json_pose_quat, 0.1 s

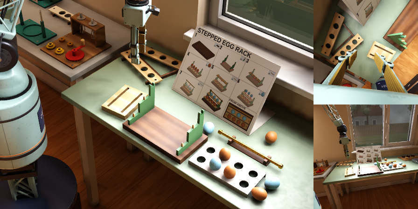R 572 39 188, -1 -1 -100, -44 -90 1, 74. Base. Camera 321 -1685 1390, 14 75 -65, 98 -18 1
{"arm": {"position": [0.572, 0.039, 0.188], "rotation": [0.007, 0.974, -0.227, -0.003], "gripper": 0.074}, "base": [0.000, 0.000, 0.000]}

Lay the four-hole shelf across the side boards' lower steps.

{"arm": {"position": [0.573, 0.078, 0.169], "rotation": [-0.002, 0.952, -0.305, -0.003]}}
